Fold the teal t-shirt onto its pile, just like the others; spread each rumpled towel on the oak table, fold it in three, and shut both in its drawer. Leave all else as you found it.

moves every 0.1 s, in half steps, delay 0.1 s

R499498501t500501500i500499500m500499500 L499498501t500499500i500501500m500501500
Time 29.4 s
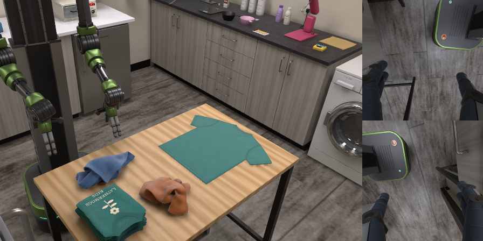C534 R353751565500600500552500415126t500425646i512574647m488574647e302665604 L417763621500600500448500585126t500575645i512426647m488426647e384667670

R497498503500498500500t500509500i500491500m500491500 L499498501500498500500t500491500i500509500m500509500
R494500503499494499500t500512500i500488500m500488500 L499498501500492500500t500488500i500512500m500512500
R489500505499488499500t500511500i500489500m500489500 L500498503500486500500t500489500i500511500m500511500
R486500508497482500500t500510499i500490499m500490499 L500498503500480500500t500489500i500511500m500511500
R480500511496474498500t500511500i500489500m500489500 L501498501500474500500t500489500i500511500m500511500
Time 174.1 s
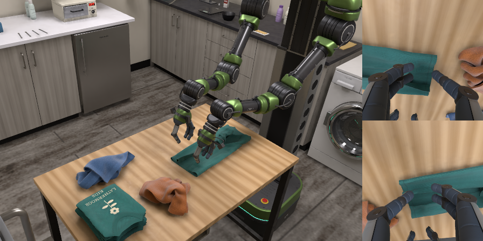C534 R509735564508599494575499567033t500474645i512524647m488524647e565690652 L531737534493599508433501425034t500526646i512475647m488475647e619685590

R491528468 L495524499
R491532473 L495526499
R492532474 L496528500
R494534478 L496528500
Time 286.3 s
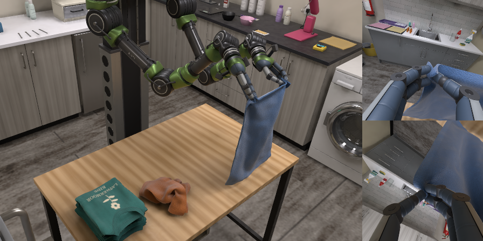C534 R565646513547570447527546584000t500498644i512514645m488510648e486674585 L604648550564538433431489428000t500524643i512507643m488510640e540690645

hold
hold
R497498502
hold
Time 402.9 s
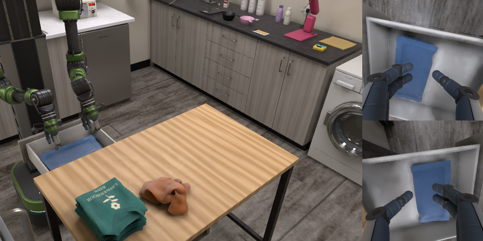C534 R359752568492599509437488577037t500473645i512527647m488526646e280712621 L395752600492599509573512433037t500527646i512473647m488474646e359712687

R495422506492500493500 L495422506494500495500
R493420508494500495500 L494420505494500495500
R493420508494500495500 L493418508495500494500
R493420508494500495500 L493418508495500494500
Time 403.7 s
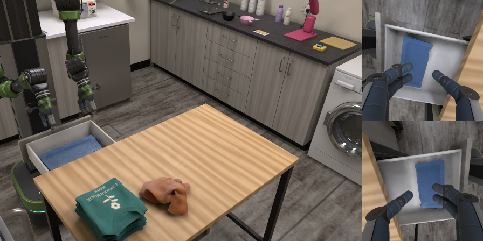C534 R357728569499600502436498577037t500473645i512527647m488526646e281711621 L394728602499600502574502433037t500527646i512473647m488474646e359712685

R496458505498500497500 L495458504498500497500
R497474502 L497472502
hold
R498494501
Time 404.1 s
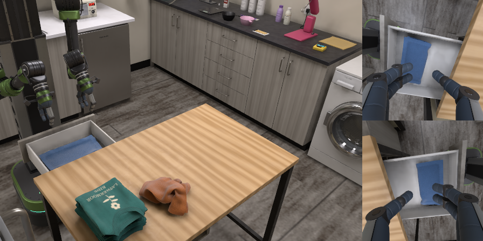C534 R357721570500600500436500577037t500473645i512527647m488526646e282711620 L393720602500600500574500433037t500527646i512473647m488474646e359712683

hold
hold
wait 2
B501502500
B503509501
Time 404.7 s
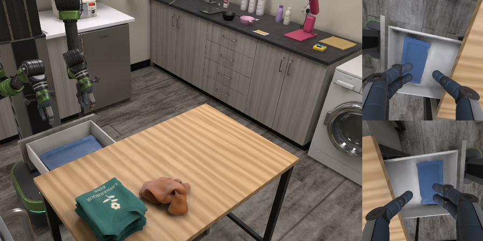C534 R357720570500600500436500577037t500473645i512527647m488526646e283711620 L393720602500600500574500433037t500527646i512473647m488474646e359712683

B506519502
B509530502
B512539503
B514547504
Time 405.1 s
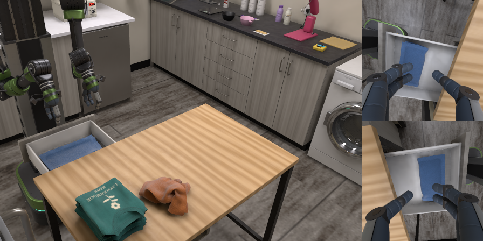C534 R366720573501600501436500577037t500473645i512527647m488526646e290711622 L402720606501600501574500433037t500527646i512473647m488474646e367712686

B516553505
B517558505
B519562505
B519564505
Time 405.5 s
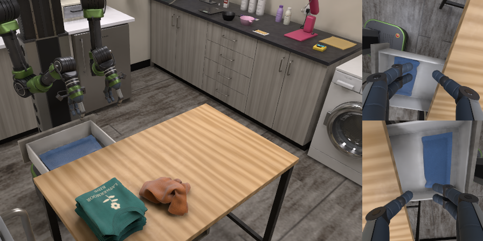C534 R391720583501600500435500576037t500473645i512527647m488526646e313711630 L427720617501600500575500434037t500527646i512473647m488474646e388712695

B520565506
B519564506
B519561505
B517557505
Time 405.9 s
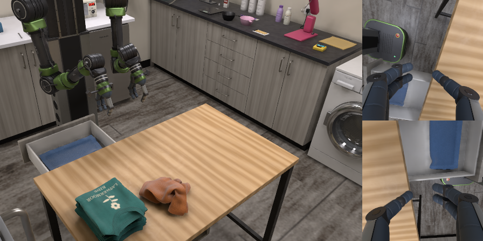C534 R420720596500600500434500575037t500473645i512527647m488526646e341711641 L456720629500600500576500435037t500527646i512473647m488474646e415712707

B516552505
B513545504
B511536503
B508527502
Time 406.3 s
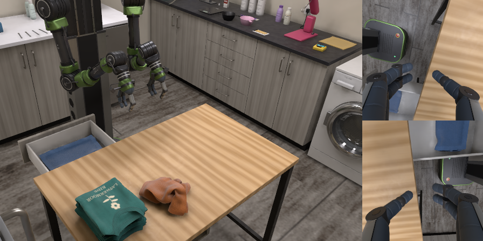C534 R443720605500600500433500574037t500473645i512527647m488526646e363711650 L478720640500600500577500436037t500527646i512473647m488474646e437712717

B506517502
B503507501
B505502500
B512502500
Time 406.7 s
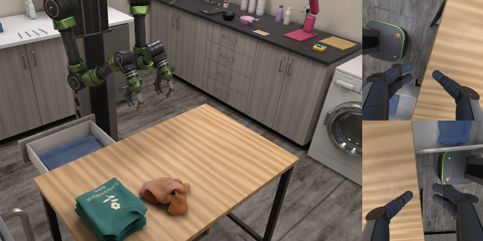C534 R449720608500600500432500574037t500473645i512527647m488526646e372711653 L484720642500600500577500437037t500527646i512473647m488474646e445712721

B522505501
B532507501
L509504499 B541509501
B547511502
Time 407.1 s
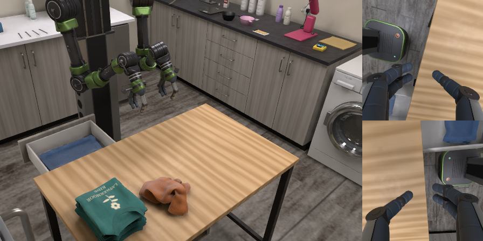C534 R457720602501600500432500574037t500473645i512527647m488526646e379711648 L491719636501600500578499437037t500527646i512473647m488474646e452712715

B552512502
B556512502
B558512502
B557513502
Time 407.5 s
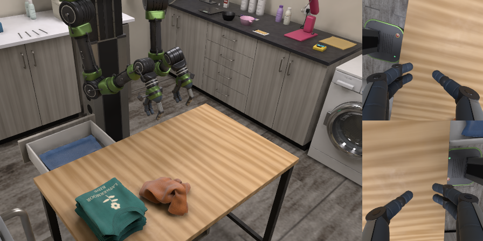C534 R477720587500600500432500573037t500473645i512527647m488526646e397711634 L511720622500600500578500437037t500527646i512473647m488474646e470712702

B556513502
B553512502
B548510502
B541509501
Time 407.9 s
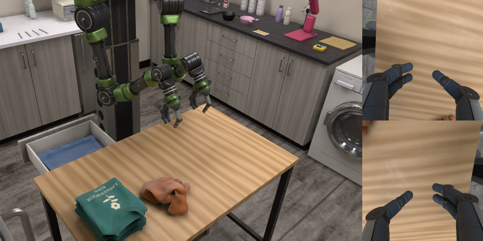C534 R498720573500600500431500573037t500473645i512527647m488526646e418711619 L532720608500600500578500438037t500527646i512473647m488474646e490712688

B534507501
B526505501
B516503501
hold
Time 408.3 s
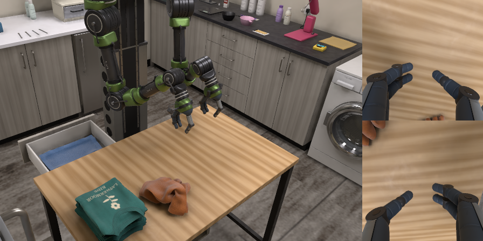C534 R509720565500600500431500572037t500473645i512527647m488526646e430711610 L543720600500600500579500438037t500527646i512473647m488474646e502712679

hold
hold
hold
hold
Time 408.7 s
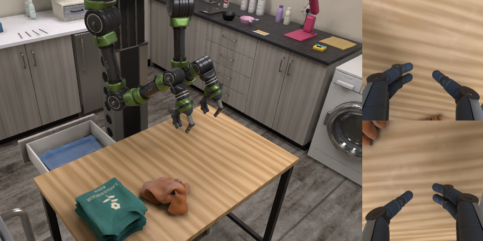C534 R509720566501600500431500572037t500473645i512527647m488526646e431711609 L543719601501600500579500438037t500527646i512473647m488474646e504712678

hold
hold
hold
hold
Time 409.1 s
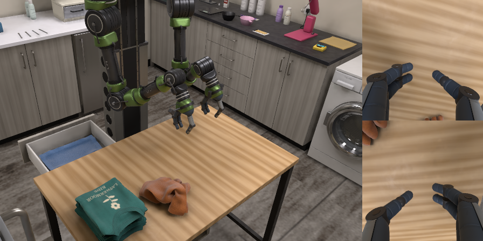C534 R510720565500600500431500572037t500473645i512527647m488526646e432711609 L544720600500600500579500438037t500527646i512473647m488474646e504712678

hold
hold
hold
R493500497500506493500t500496500i500504500m500504500
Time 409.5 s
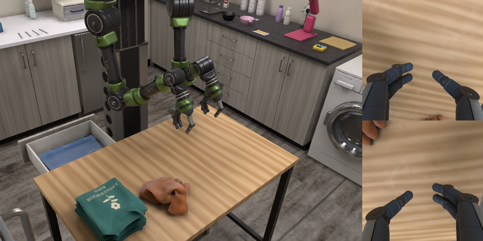C534 R509720565500600500431500572037t500473645i512527647m488526646e432711609 L543720600500600500579500438037t500527646i512473647m488474646e504712678

R488502496499514484500
R480504491501524476500
R475504487501532468500
R473506484503536465500
